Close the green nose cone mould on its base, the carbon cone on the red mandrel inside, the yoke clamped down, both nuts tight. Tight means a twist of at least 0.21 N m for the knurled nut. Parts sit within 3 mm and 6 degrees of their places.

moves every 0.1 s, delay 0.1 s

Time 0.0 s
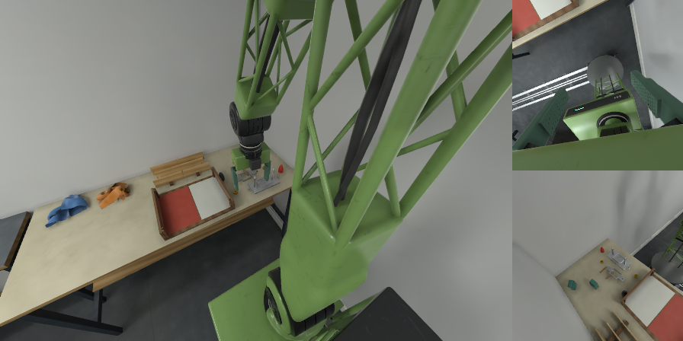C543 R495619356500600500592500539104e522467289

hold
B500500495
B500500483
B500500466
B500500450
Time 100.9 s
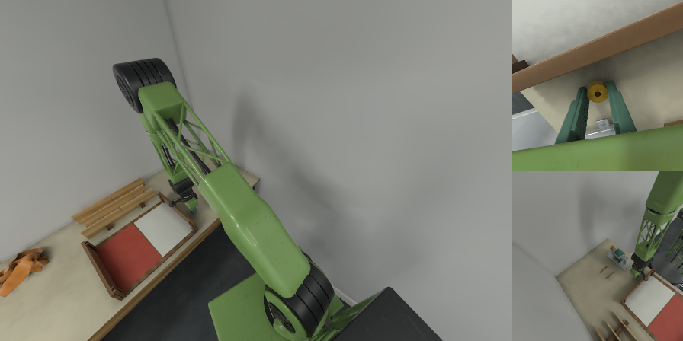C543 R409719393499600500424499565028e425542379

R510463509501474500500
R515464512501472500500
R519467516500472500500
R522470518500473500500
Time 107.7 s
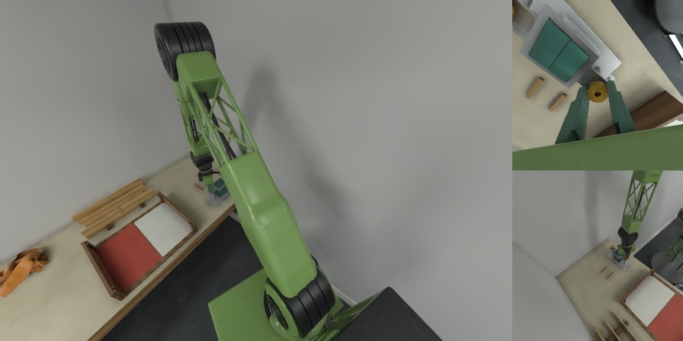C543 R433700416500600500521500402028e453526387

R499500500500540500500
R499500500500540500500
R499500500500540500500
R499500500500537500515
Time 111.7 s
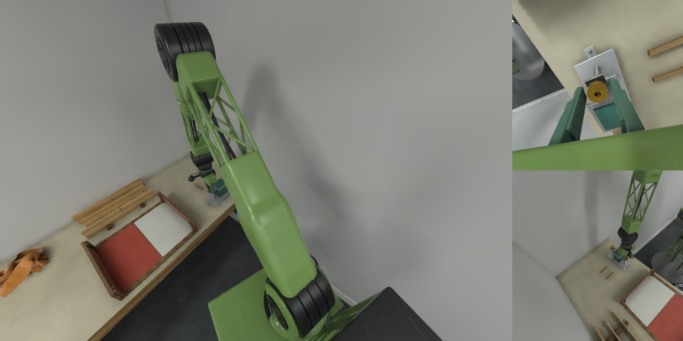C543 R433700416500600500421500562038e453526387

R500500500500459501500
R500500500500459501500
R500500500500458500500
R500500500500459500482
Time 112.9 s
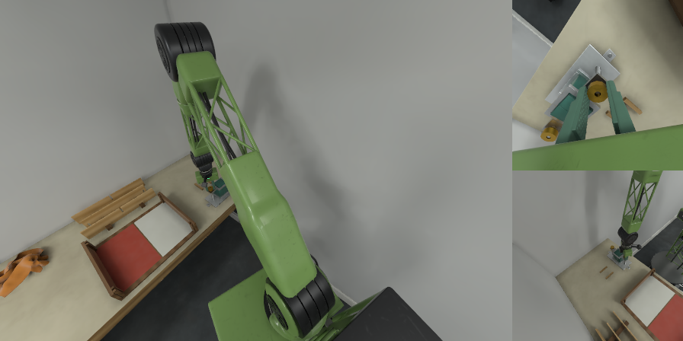C543 R433700416500600500406500467027e453526387

R500500500500517500500
R500500500500534500490
R500500500500540500500
R500500500500540500500
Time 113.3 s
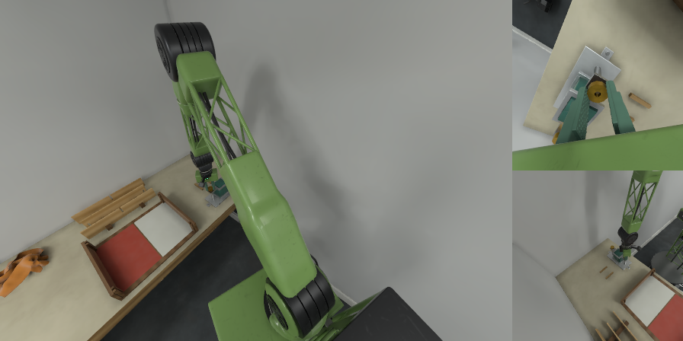C543 R433700416500600500400500498027e453526387

R500500500500540500500
R500500500500541500500
R500500500500541500500
R500500500500540500500
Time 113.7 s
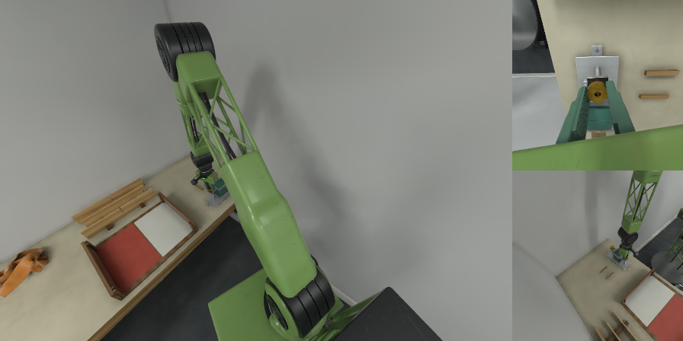C543 R433700416500600500417500555027e453526387

R500500500500540500500
R500500500500541500500
R500500500500541500500
R500500500500540500500
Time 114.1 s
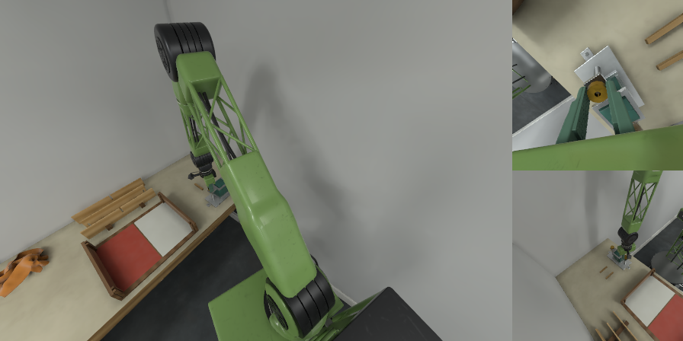C543 R433700416500600500463500593027e453526387

R500500500500540500500
R500500500500541500500
R500500500500541500500
R500500500500540500500
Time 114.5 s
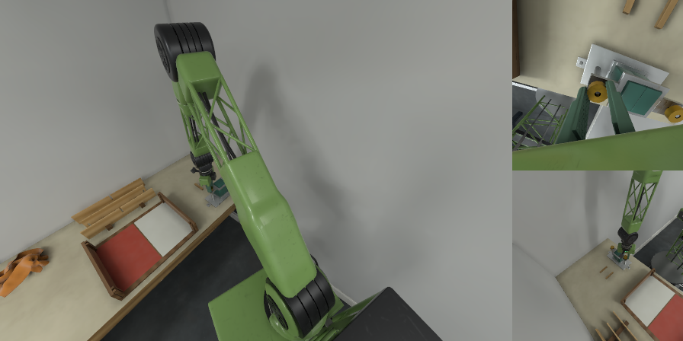C543 R433700416500600500514500599027e453526387

R500500500500540500500
R500500500500541500500
R500500500500541500500
R500500500500540500500
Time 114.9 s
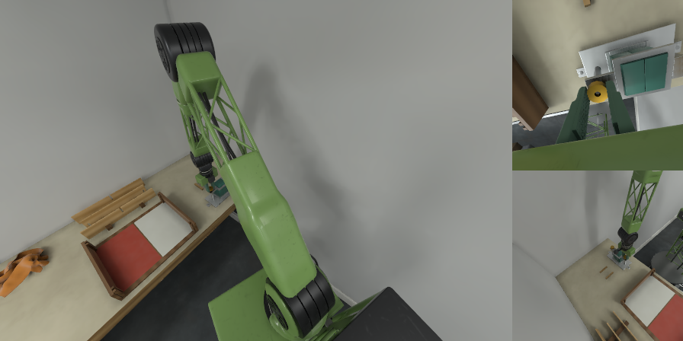C543 R433700416500600500574500568027e453526387

R500500500500540500500
R500500500500541500500
R500500500500541500500
R500500500500540500500
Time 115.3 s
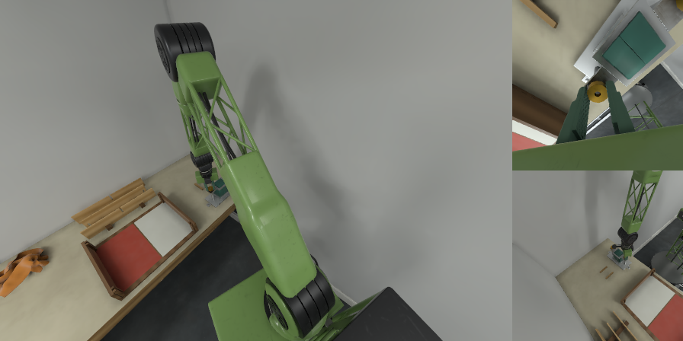C543 R433700416500600500599500514027e453526387

R500500500500540500500
R500500500500541500500
R500500500500541500500
R500500500500540500500
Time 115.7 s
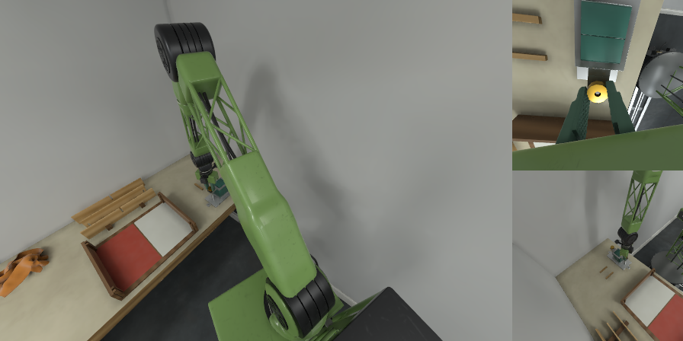C543 R433700416500600500589500455027e453526387

R500500500500540500500
R499500500500541500500
R499500500500541500500
R500500500500540500500
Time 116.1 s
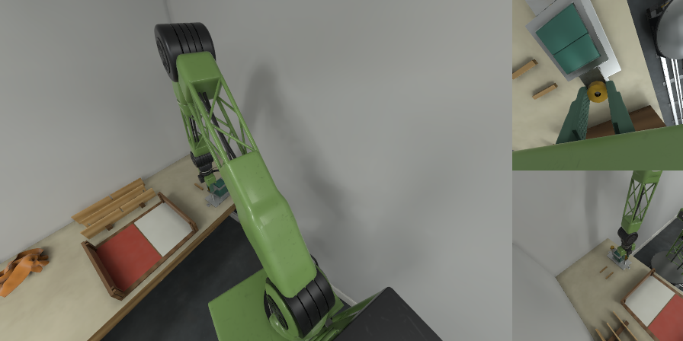C543 R433700416500600500548500412027e453526387

R500500500500540500500
R500500500500541500500
R499500500500541500500
R499500500500540500500
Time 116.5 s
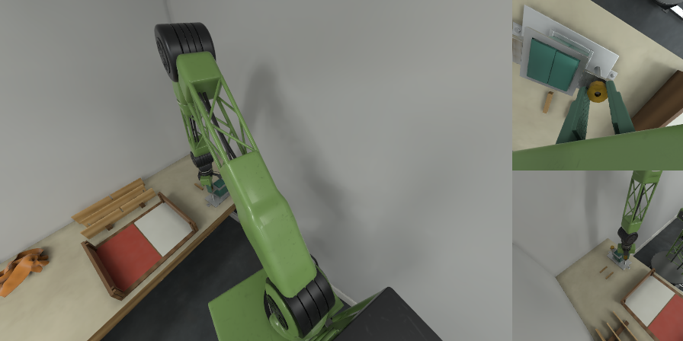C543 R433700416500600500490500401027e453526387

R499500500500540500500
R500500500500536500515
R500499500500524500511
R500499500500511500500
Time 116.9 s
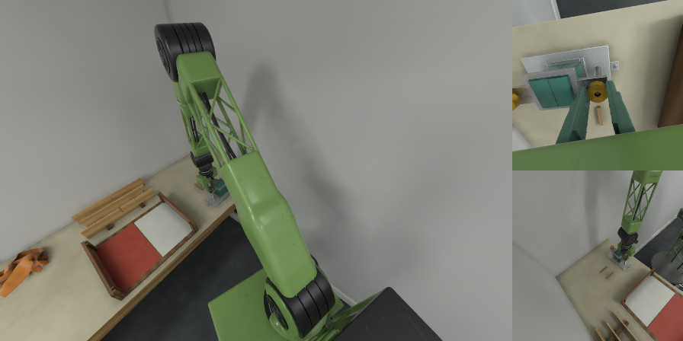C543 R433700416500600500443500418027e453526387

R500500500500501500500
R500501500500491500500
R500500500500476500500
R500500500500464500500
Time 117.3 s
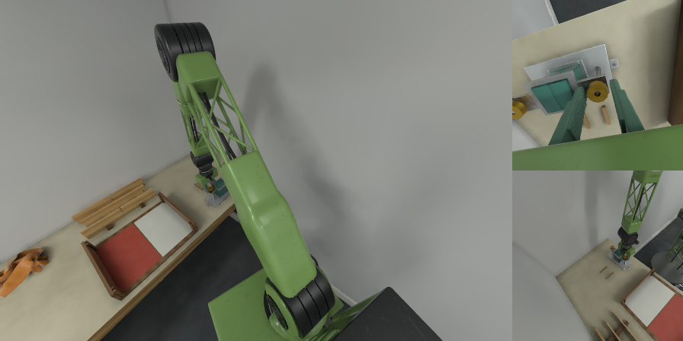C543 R433700416500600500440500420038e453526387

R500500500500459500500
R500500500500458500500
R500500500500458500500
R500500500500458500500
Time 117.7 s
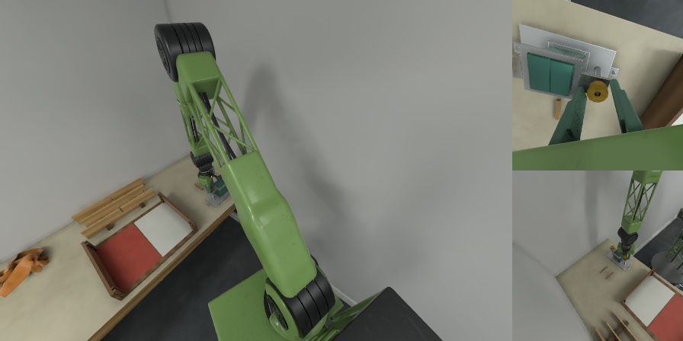C543 R433700416500600500501500400038e453526387

R500500500500458500500
R500500500500459500500
R500500500500459500500
R500500500500458500500
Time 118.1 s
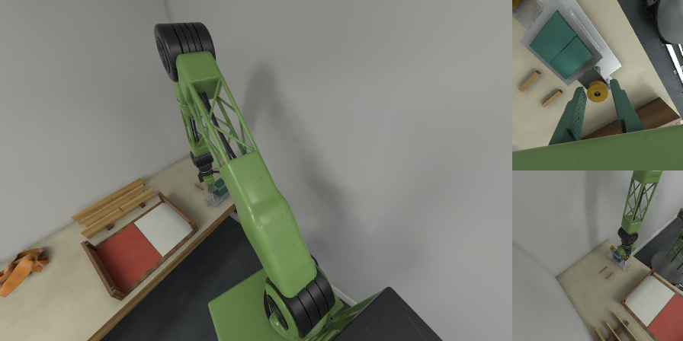C543 R433700416500600500559500419038e453526387

R500500500500458500500
R500500500500459500500
R500500500500459500500
R500500500500458500500
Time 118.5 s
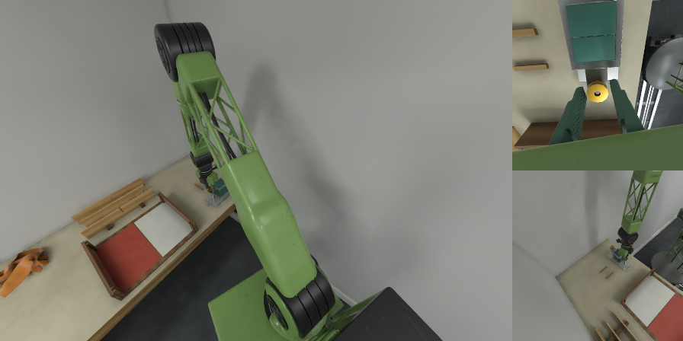C543 R433700416500600500595500468038e453526387

R500500500500458500500
R500500500500459500500
R500500500500459500500
R500500500500458500500
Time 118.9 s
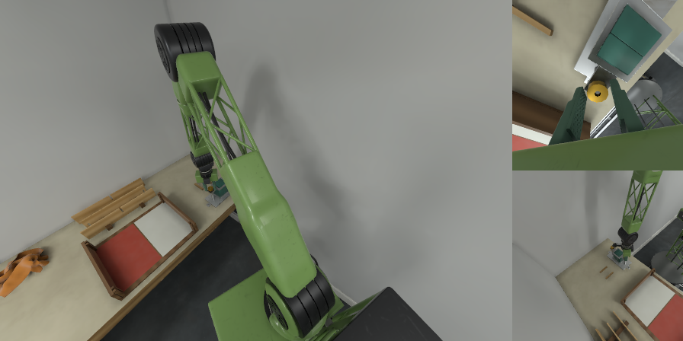C543 R433700416500600500596500529038e453526387

R500500500500458500500
R500500500500459500500
R500500500500459500500
R500500500500458500500
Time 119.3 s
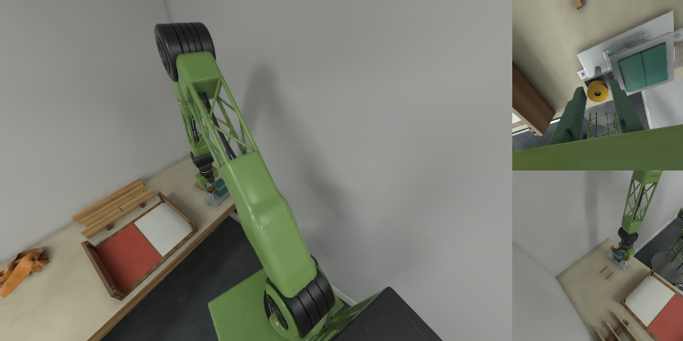C543 R433700416500600500567500575038e453526387

R500500500500458500500
R500500500500459500500
R500500500500459500500
R500500500500458500500
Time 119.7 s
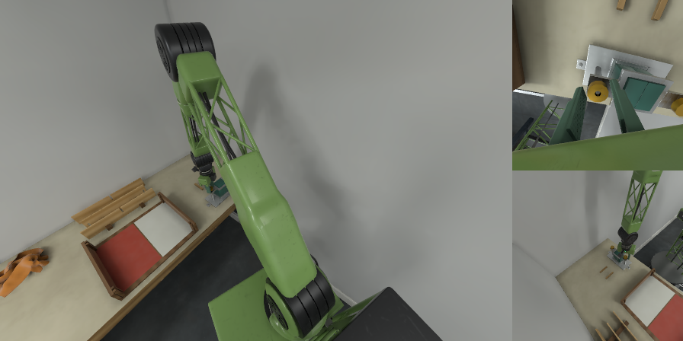C543 R433700416500600500503500600038e453526387

R500500500500458500500
R500500500500459500500
R500500500500459500500
R500500500500458500500
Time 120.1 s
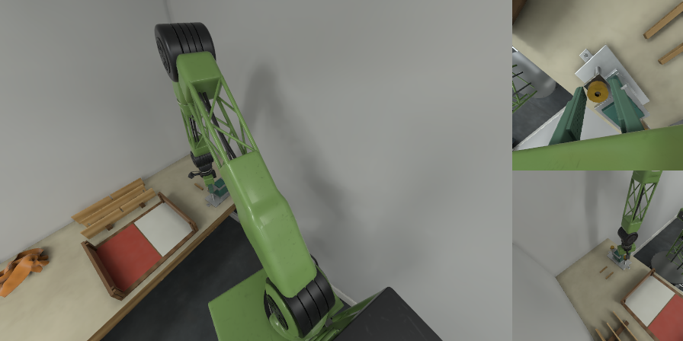C543 R433700416500600500444500583038e453526387

R500500500500458500500
R500500500500459500500
R500500500501459500500
R500500500500458500500
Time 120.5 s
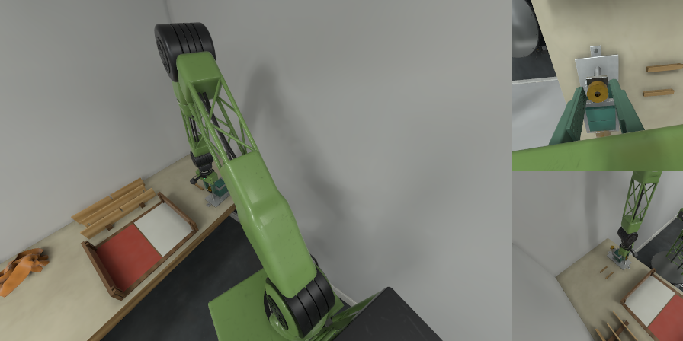C543 R433700416500600500406500535038e453526387

R500500500500458500500
R500500500500460500483
R500500500500470500500
R500500500500483500500
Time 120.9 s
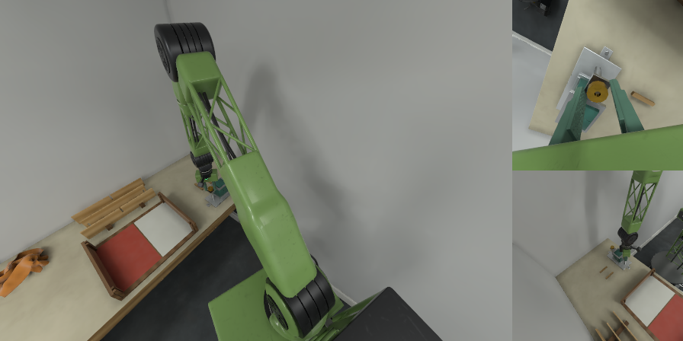C543 R433700416500600500403500476030e453526387

R500500500500493500500
hold
hold
R500500500500517500490
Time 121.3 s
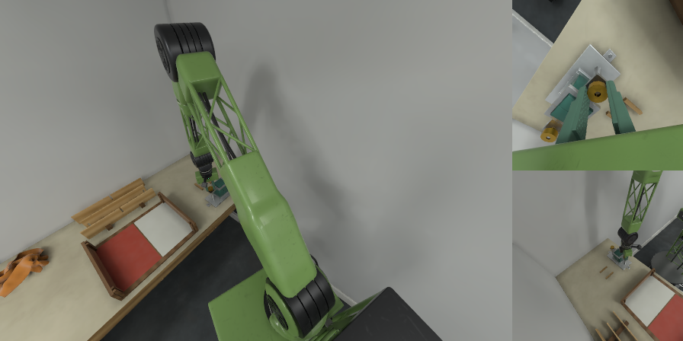C543 R433700416500600500406500467027e453526387

R500500500500534500500
R500500500500540500500
R500500500500540500500
R500500500500540500500
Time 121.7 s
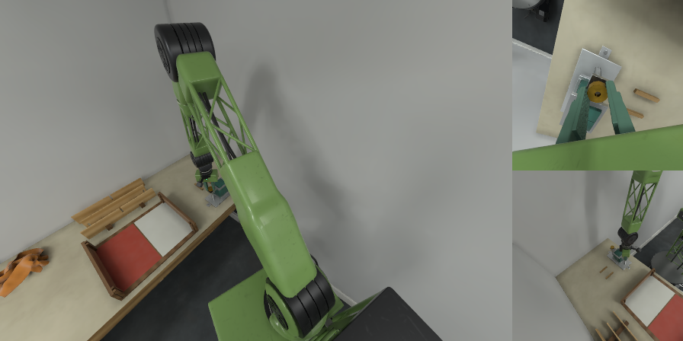C543 R433700416500600500401500513027e453526387

R500500500500541500500
R500500500500541500500
R500500500500540500500
R500500500500540500500
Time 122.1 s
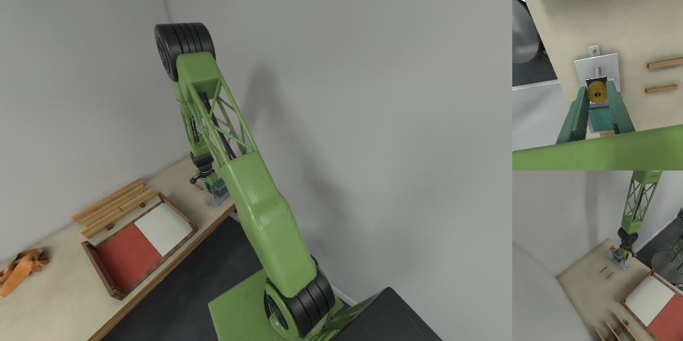C543 R433700416500600500426500567027e453526387

R500500500500541500500
R500500500500541500500
R500500500500540500500
R500500500500540500500
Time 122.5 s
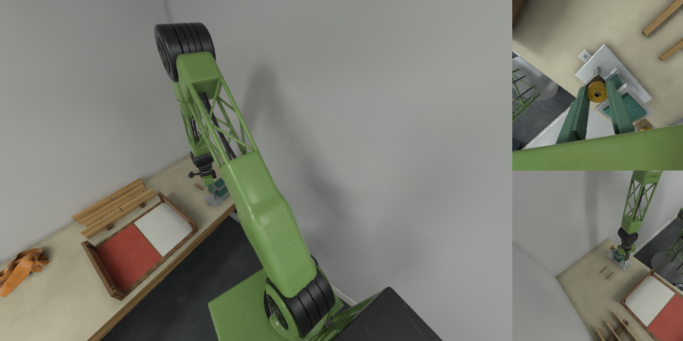C543 R433700416500600500470500595027e453526387

R500500500500541500500
R500500500500541500500
R500500500500540500500
R500500500500540500500
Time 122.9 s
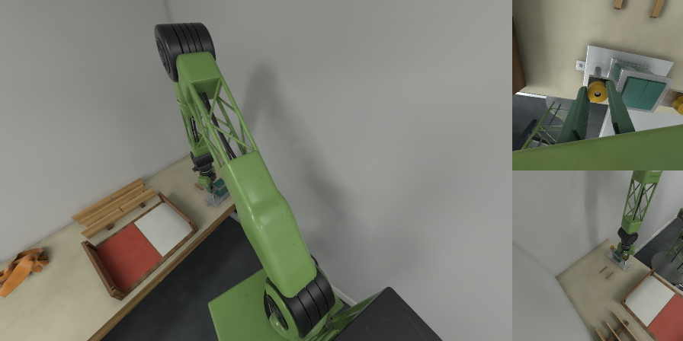C543 R433700416500600500536500593027e453527387

R500500500500541500500
R500500500500541500500
R500500500500540500500
R500500499500540500500
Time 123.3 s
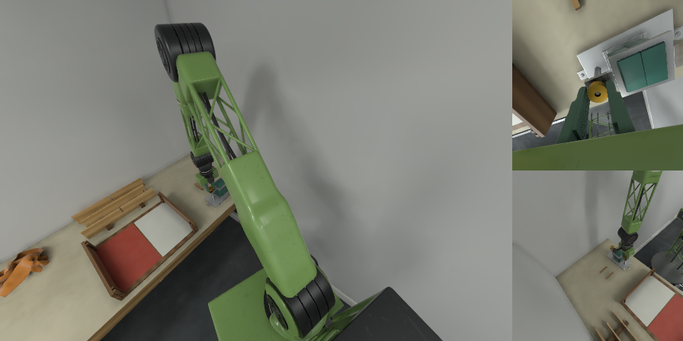C543 R433700416500600500578500562027e453527387

R500500499500541500500
R500500499500541500500
R500500499500540500500
R500500499500540500500
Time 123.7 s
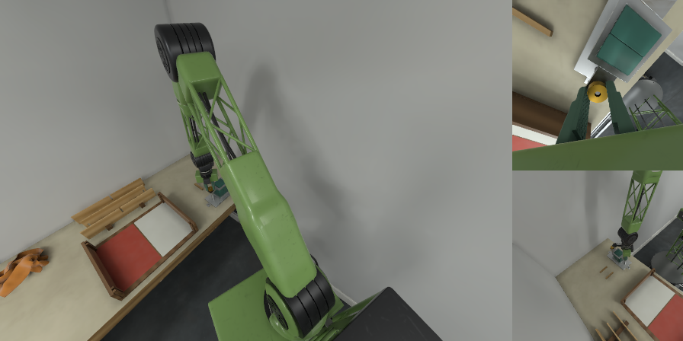C543 R433700416500600500600500499027e453527387

R500500499500541500500
R500500499500541500500
R500500499500540500500
R499500499500540500500
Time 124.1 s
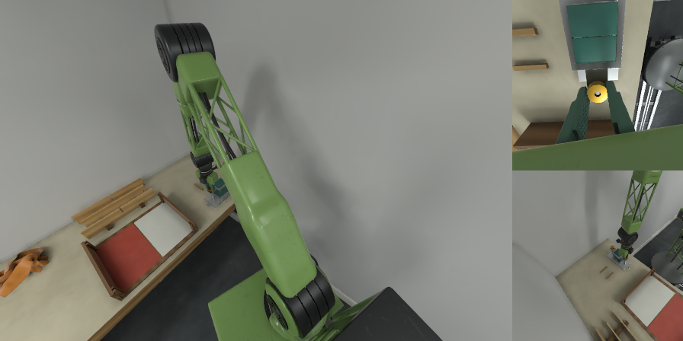C543 R433700416500600500586500449027e453527387

R499500499500541500500
R499500500500541500500
R499500500500540500500
R499500500500540500500
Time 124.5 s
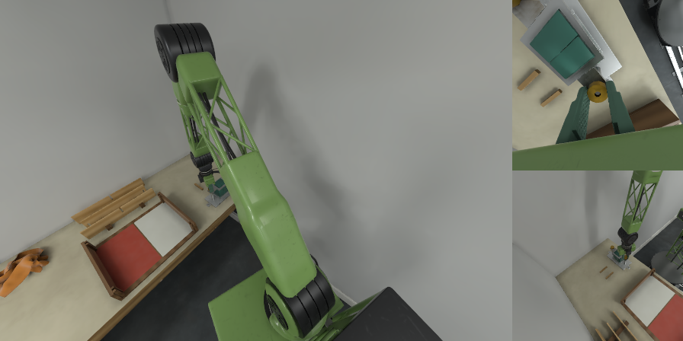C543 R433700416500600500541500409027e453527387

R499500500500540500500
R499500500500540501500
R499500500500541501500
R499500500500541500500
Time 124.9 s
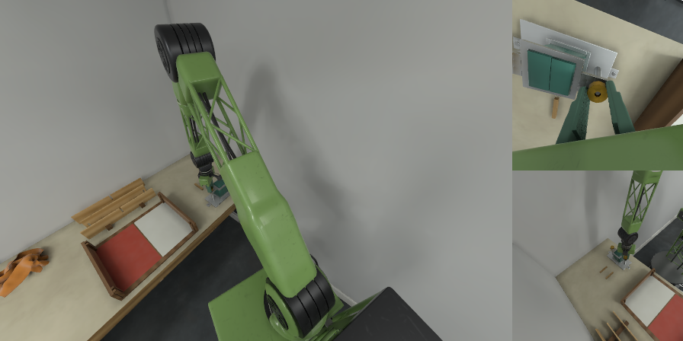C543 R434700416500600500476500403027e453527387

R499500500500536500515
R499500500500524501511
R499500500500511501500
R500500500500501500500
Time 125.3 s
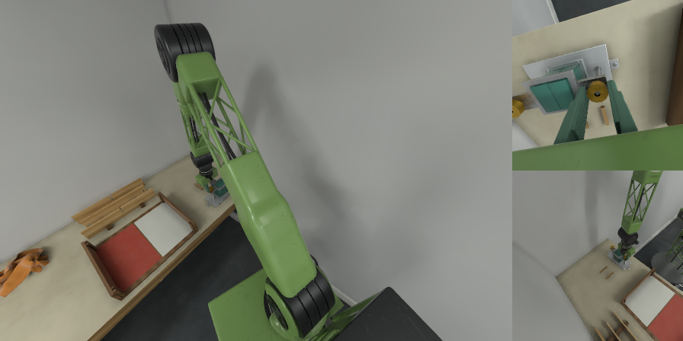C543 R433700416499600500436500423038e453527387

R500500500500491500500
R500500500500476500500
R501499500500464500500
R500500500500459500500
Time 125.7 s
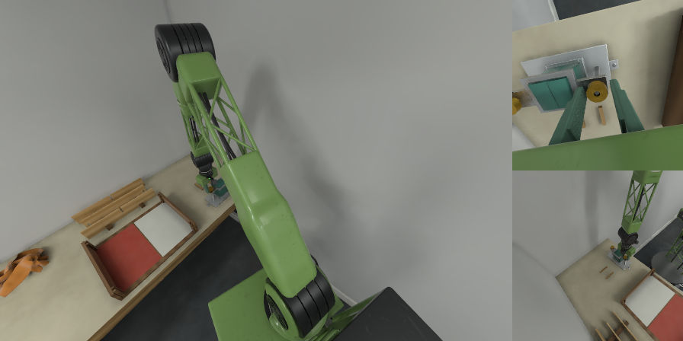C543 R433700416499600500449500414038e453527387

R500500500500458500500
R500500500500458500500
R500500500500458500500
R500500500500459500500
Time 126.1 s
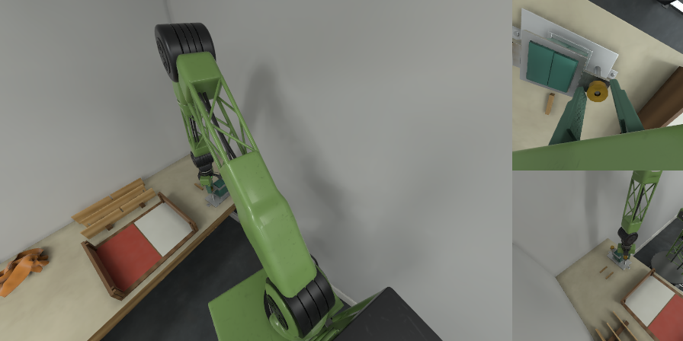C543 R433700416500600500516500401038e453527387

R500500500500459500500
R500500500500458500500
R500500500500458500500
R500500500500459500500
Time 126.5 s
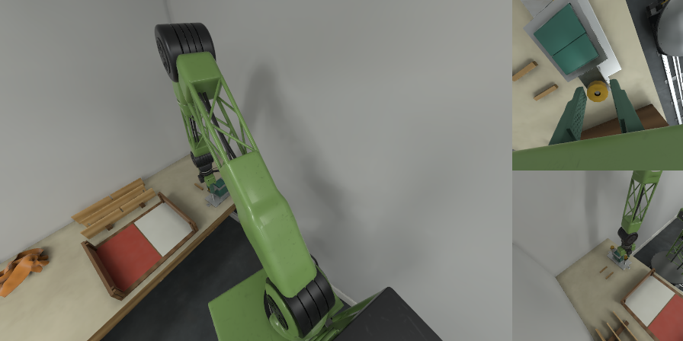C543 R433700416500600500565500424038e453527387

R500500500500459500500
R500500500500458500500
R500500500500458500500
R500500500500459500500
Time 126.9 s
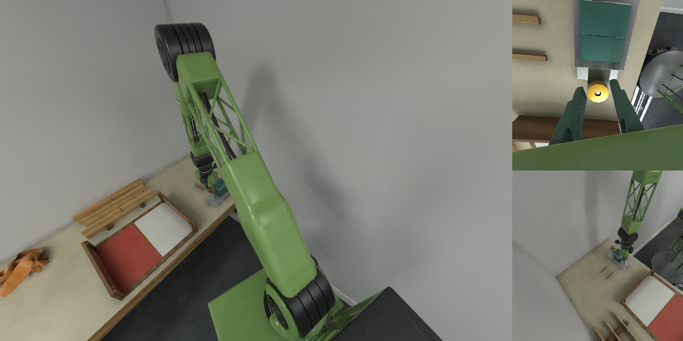C543 R433700416500600500597500476038e453527387

R500500500500459500500
R500500500500458500500
R500500500500458500500
R500500500500459500500
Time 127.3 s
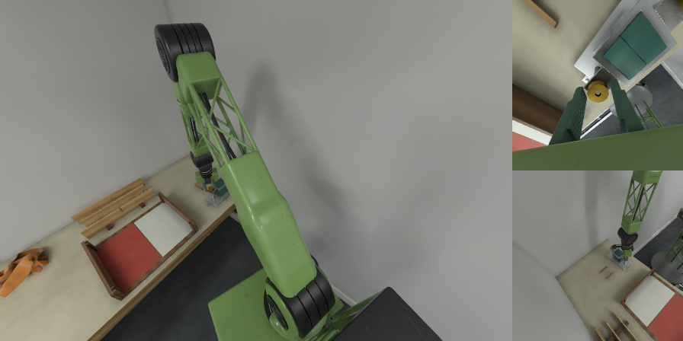C543 R433700416500600500590500544038e453527387

R500500500500459500500
R500500500500458500500
R500500500500458500500
R500500500500459500500
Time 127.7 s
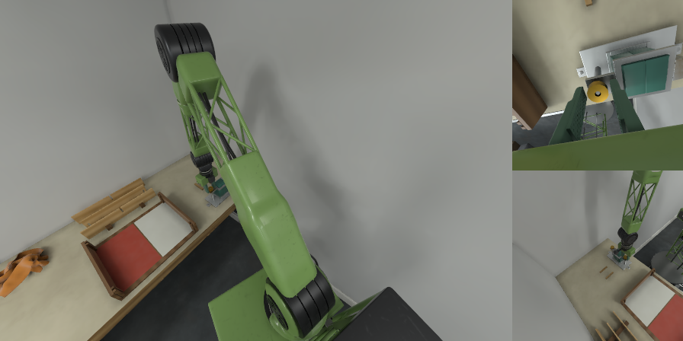C543 R433700416500600500547500588038e453527387

R500500500500459500500
R500500500500458500500
R500500500500458500500
R500500500500459500500
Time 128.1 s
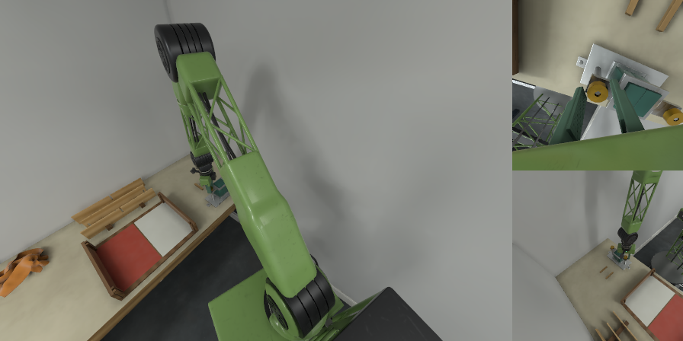C543 R433700416500600500487500599038e453527387

R500500500500459500500
R500500500500458500500
R500500500500458500500
R500500500500459500500
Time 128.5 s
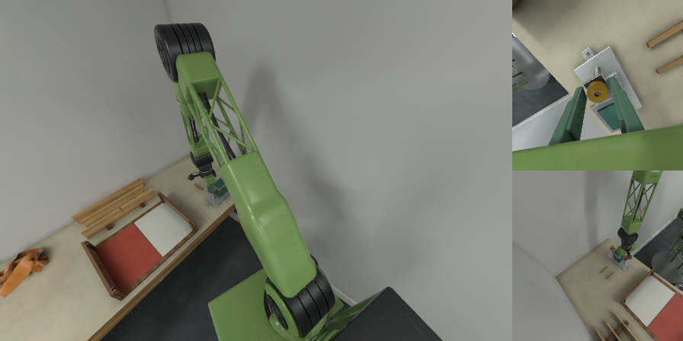C543 R433700416500600500432500573038e453527387

R500500500500459500500
R500500500500458501500
R500500500500458501500
R500500500500458500500
